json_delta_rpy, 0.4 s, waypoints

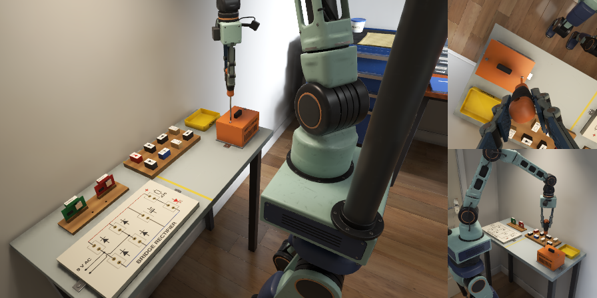R 422 -250 274, 0 1 -100, -70 72 0, 33. Base. Camera -75 551 655, 45 -67 -59, -85 -53 -4

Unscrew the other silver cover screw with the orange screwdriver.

{"arm": {"position": {"x": 0.5, "y": 0.8, "z": -1.3}, "rotation": {"roll": 0.5, "pitch": -0.1, "yaw": -43.4}, "grip": 0.17}, "base": {"forward": -0.1, "left": -0.1, "turn_left": 0.0}}
